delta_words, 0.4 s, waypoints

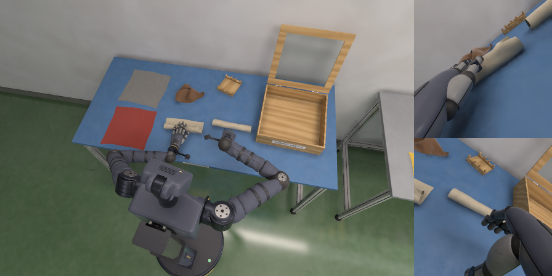R 51 1348 689, -9 99 5, 32 -2 95, 80, tips 15 -1 125, 21 95 126, 4 95 125, -12 94 122, -27 95 107. L -216 1516 799, 11 86 50, -18 52 -84, 30, tips 56 -104 74, 27 -144 97, 4 -153 102, -17 -145 98, -40 -122 85. Base. Camera 2341, -3 88 47, 100 4 0

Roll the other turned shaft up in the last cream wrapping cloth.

R right 0t500500500i500500500m500500500r500500500l500500500 L down 4 tipaway 0 open 1t502500500i500500500m500500500r500500500l500500501 B500500500
